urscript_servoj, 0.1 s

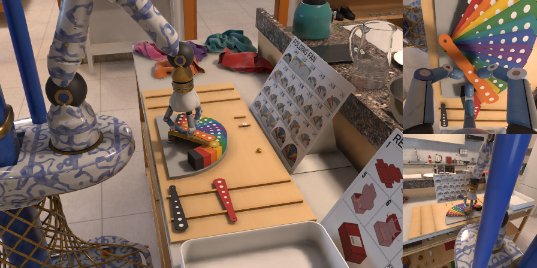R joints 5 11 -3 132 5 35 10, 391 -34 879, 4 4 -100, 92 -38 3, 26, tips 0 -21 132, 20 11 133, -17 9 132. Torso joints 482. Base. Camera 216 -1170 1573, 16 84 -52, 98 -20 -2
servoj([0.0901, 0.1893, -0.0493, 2.3064, 0.0917, 0.6096, 0.1782])
rq_move(208)
set_thumb([0.000, -0.021, 0.132])
set_index([0.020, 0.011, 0.133])
set_middle([-0.017, 0.009, 0.132])
set_torso([0.482])
set_base([0.000, 0.000, 0.0000])

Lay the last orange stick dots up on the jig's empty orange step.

servoj([0.1086, 0.1919, -0.0625, 2.3124, 0.0844, 0.6048, 0.1620])
rq_move(234)
set_thumb([0.000, -0.020, 0.131])
set_index([0.015, 0.009, 0.130])
set_middle([-0.014, 0.008, 0.130])
set_base([0.000, 0.000, 0.0002])
